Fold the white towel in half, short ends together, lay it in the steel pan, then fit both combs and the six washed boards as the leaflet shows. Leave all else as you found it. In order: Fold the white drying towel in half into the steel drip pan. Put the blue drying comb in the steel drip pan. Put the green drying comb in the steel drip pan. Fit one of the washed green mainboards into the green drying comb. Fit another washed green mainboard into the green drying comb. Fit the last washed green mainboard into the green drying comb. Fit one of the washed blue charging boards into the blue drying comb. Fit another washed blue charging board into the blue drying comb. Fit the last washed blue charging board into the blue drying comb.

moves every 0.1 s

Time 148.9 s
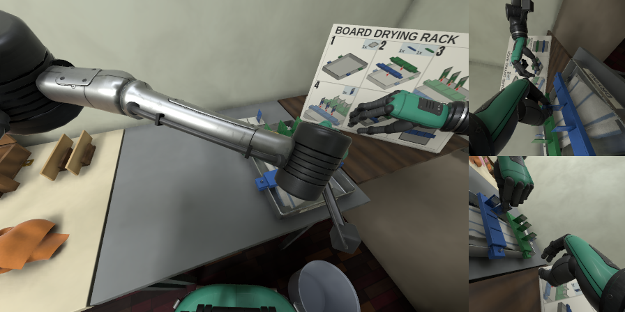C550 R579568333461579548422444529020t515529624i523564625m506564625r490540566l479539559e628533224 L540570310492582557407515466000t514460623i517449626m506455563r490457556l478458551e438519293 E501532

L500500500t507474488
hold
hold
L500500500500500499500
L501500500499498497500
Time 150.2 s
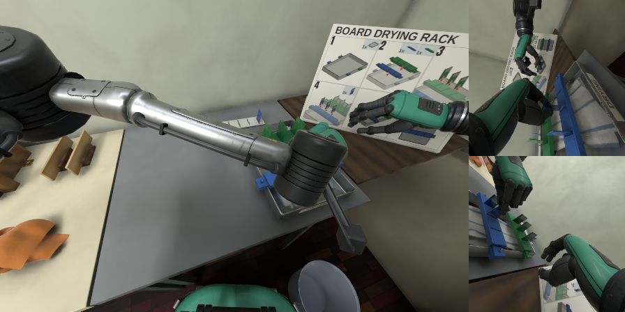C550 R579568333461579548422444529020t515529624i523564625m506564625r490540566l479539559e628533224 L541572310496584555411522460000t515460624i517449626m506455563r490457556l478458551e438522293 E501532

L499502501
L499501502
L499500503
L500501500503500501500
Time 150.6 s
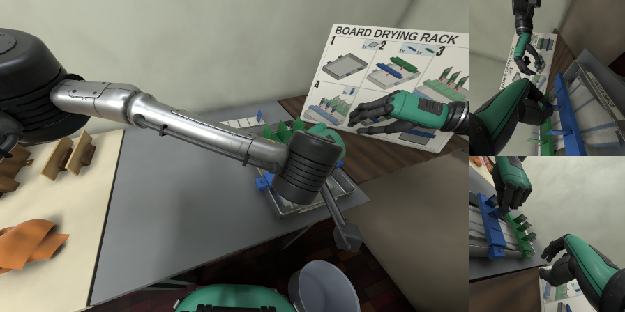C550 R579568333461579548422444529020t515529624i523564625m506564625r490540566l479539559e628533224 L541572311496583555411522460000t515460624i517449626m506455563r490457556l478458551e438523293 E501532

L501503498506500502500
L501503496508500502500
L501504495509500503500e511496500
L501505495509500503500e512497500
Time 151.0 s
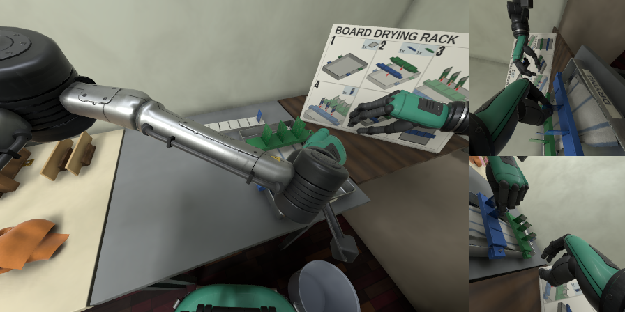C550 R579568333461579548422444529020t515529624i523564625m506564625r490540566l479539559e628532224 L541574310493577563410523463000t515460624i517449626m506455563r490457556l478458551e442522293 E501532

L501504496508500502500e510499500
L501503497505500501500e507499500
hold
hold
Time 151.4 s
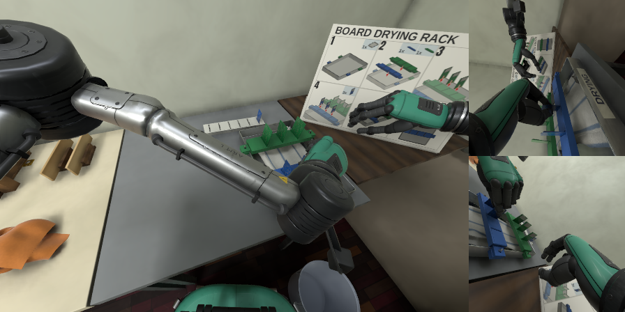C550 R579568333461579548422444529020t515529624i523564625m506564625r490540566l479539559e628533224 L541575309492571569409524465000t515460624i517449626m506455563r490457556l478458551e445522293 E501532

Lt507475489i505526487
Lt503488496i502513495
Lt500501500i500499500
hold
Lt500501500i500499500
Lt501502500i500499500
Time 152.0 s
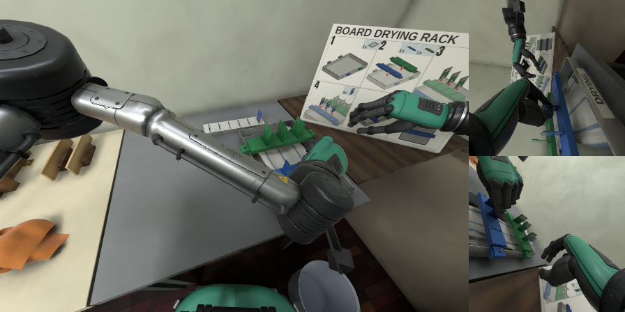C550 R579568333461579548422444529020t515529624i523564625m506564625r490540566l479539559e628533224 L541575309492572569409523465000t514462624i516446626m506455563r490457556l478458551e445522293 E501532

Lt501503500i500497500
Lt501506500i499492499m500500502r500501502l500500502
Li499494499m500501507r500502506l501502505
Lt500502500i499496500m500501505r500501505l500502503
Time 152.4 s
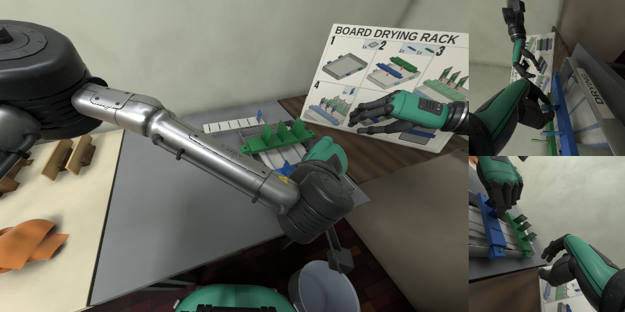C550 R579568333461579548422444529020t515529624i523564625m506564625r490540566l479539559e628532224 L541575309492572569409523465005t515468624i516440625m506456567r490459560l478459554e445522293 E501532

Lt500501500i499498500m500501507r500501503l501502505
L500497499t500503500i499496500m500500505r500502503l500500503
L500493497m500500505r500502503
L500486494r500501503l500500502
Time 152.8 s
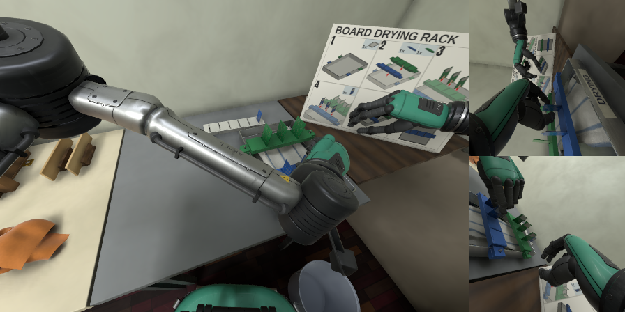C550 R579568333461579548422444529020t515529624i523564625m506564625r490540566l479539559e628532224 L541573308492572569409524465009t515470624i515436625m506456573r490461564l478460558e445521293 E501532

L501480492l501501502
L499475502
L494472519r500499501
L489477535499501502500r500499501e477487496
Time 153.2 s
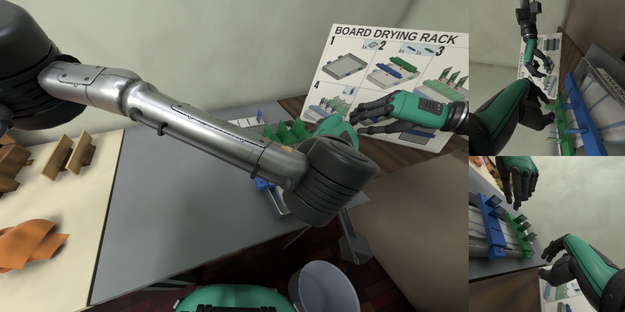C550 R579568333461579548422444529020t515529624i523564625m506564625r490540566l479539559e628533224 L540562312491572569409523465009t515471624i515436625m506456574r490460565l479461559e442517293 E501532

L486486544499503504500e474491496
L484494548500504506500e476494496
L482498550500505507500
L482499550499505507500
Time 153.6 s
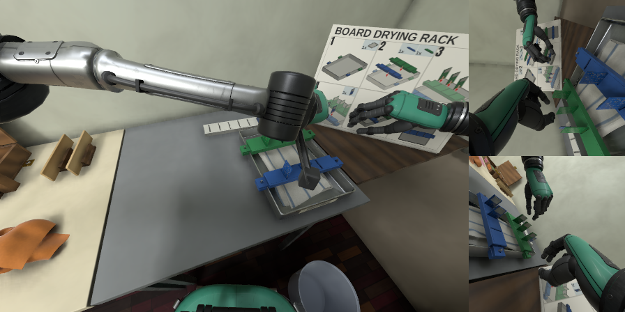C550 R579568333461579548422444529020t515529624i523564625m506564625r490540566l479539559e628533224 L532560333489571569405514470010t515471624i515436625m506456574r490460566l479461560e432514291 E501532

L482502549499505507500
L483507547500504505500e492502499
L483514545500503503500e494505500
L484521543
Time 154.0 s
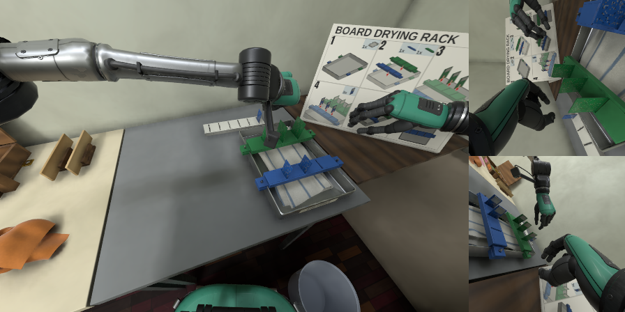C550 R579568333461579548422444529020t515529624i523564625m506564625r490540566l479539559e628533224 L525564353487571569403506475010t515471624i515436625m506456574r490460566l479461560e428515290 E501532

L485527540
L488526531
L492517520
L496508509
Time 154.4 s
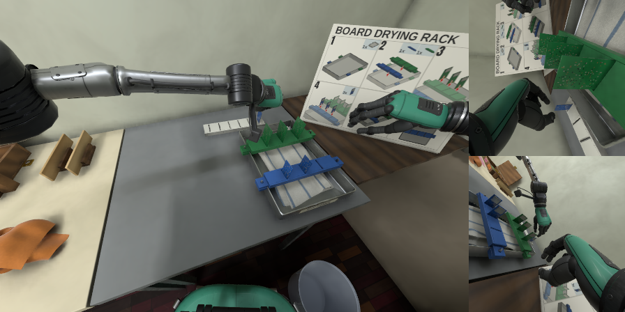C550 R579568333461579548422444529020t515529624i523564625m506564625r490540566l479539559e628533224 L520573365487571569403507475010t515471624i515436625m506456574r490460566l479461560e428522291 E501532

L499503503
hold
hold
hold
L500504502
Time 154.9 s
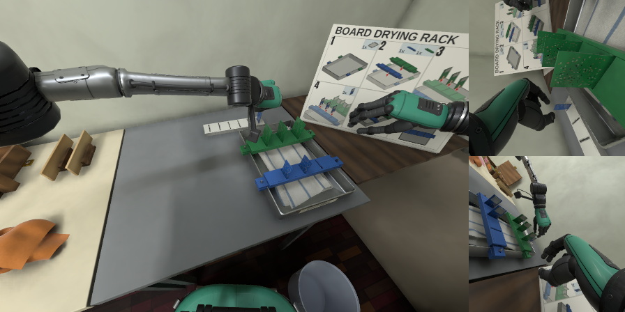C550 R579568333461579548422444529020t515529624i523564625m506564625r490540566l479539559e628533224 L520574366487571569403507475010t515471624i515436625m506456574r490460566l479461560e428523292 E501532

L500509505
L499515508500499501500
L499518510t500498500i500502500
L500516509501499500500t500496500i500504500e506508502
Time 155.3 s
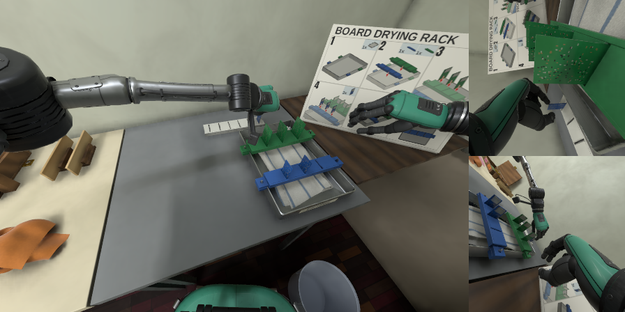C550 R579568333461579548422444529020t515529624i523564625m506564625r490540566l479539559e628533224 L520579369486571569404506474010t515471624i515436625m506456574r490460566l479461560e430526293 E501532

L499511507
L500506503t500497500i501504500
Lt500497500i501504500
Li501504500
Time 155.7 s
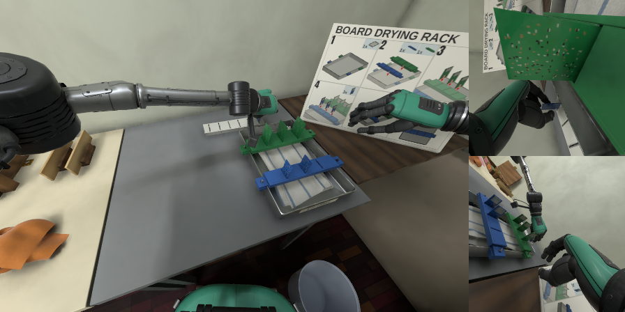C550 R579568333461579548422444529020t515529624i523564625m506564625r490540566l479539559e628532224 L520583371486570570404506474002t515466624i516441625m506456574r490460566l479461560e431528293 E501532

Lt500497500i500504500
Lt500497500i500504500
Lt500497500i500504500
Lt500497501i501505500
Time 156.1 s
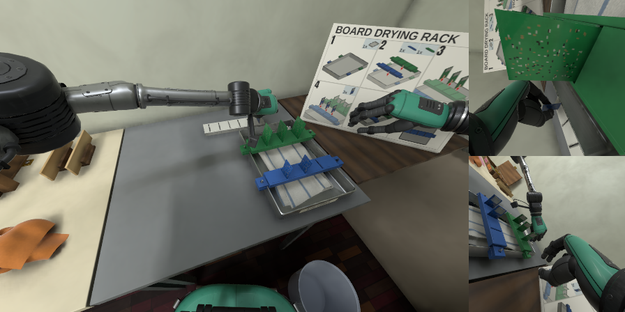C550 R579568333461579548422444529020t515529624i523564625m506564625r490540566l479539559e628532224 L520583371486570570404506474000t515463624i516446626m506456574r490460566l479461560e431528293 E501532

Lt500497501
Lt500496499i501505498
Lt502485493i503515493m500500498r500499498l500500498
Lt503476488i504524487m500500497r500500497
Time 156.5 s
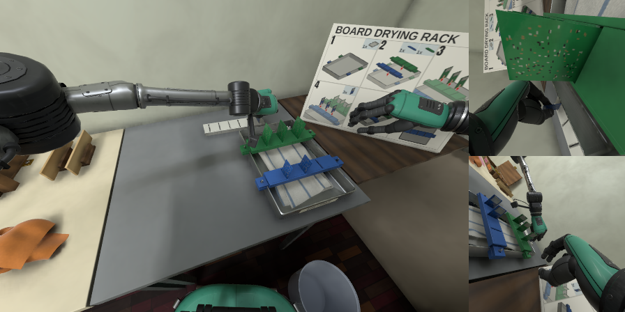C550 R579568333461579548422444529020t515529624i523564625m506564625r490540566l479539559e628532224 L520583371486570570404506474000t515461624i518448625m506456574r490460565l479461559e431528293 E501532

Lt503474487i504526486m500500497r500500497l501500497
L500498500m500500497r500500497
L500495500t503483493i502519491m500500497r500500497l501499497
L500491500t503491497i501511496m500500497r500500497
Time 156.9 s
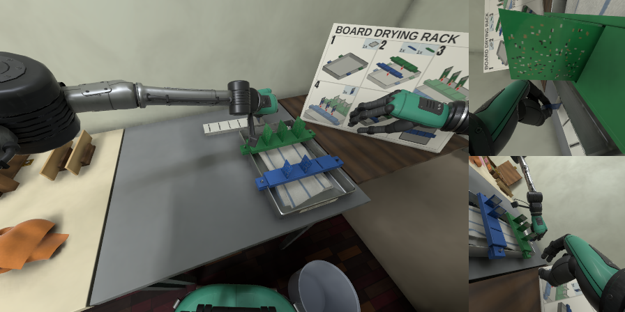C550 R579568333461579548422444529020t515529624i523564625m506564625r490540566l479539559e628532224 L520582371486570570404506474000t513459623i517449625m506456569r490460561l479461556e431527293 E501532

L501481498t504491497m500500497r500500497l500500498
L502470495t504491497m500500497r500499497l500500498
L506461488i502512495m500500497l500500498
L511457480e500474495
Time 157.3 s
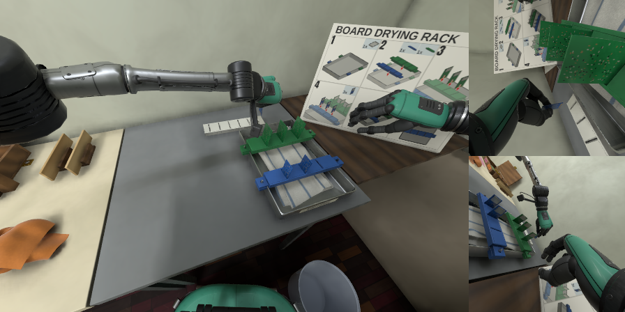C550 R579568333461579548422444529020t515529624i523564625m506564625r490540566l479539559e628532224 L521570368486570570404507474000t514460623i517448625m506456566r490459558l479460553e430521292 E501532

L514458474500499500500m500499498r499499498l500499499e503474495
L516462470499499500500t505488496i502512495m500499498l500499499e504477495
L519477465497499498500t505489497i502511496r500499499e506485497
L523489459496499497500t505486495i502514494r500498499l500499499e508489498
